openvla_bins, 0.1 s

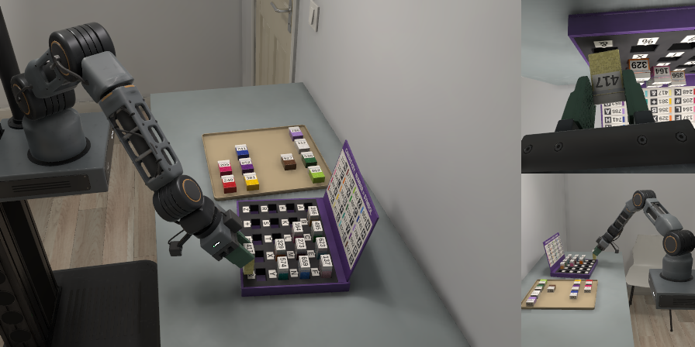R -38 162 985, 62 61 49, -16 -51 84, 33. Base. Camera 804, 2 -81 -59

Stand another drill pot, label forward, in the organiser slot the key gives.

130 130 129 133 134 128 80 128 128 128
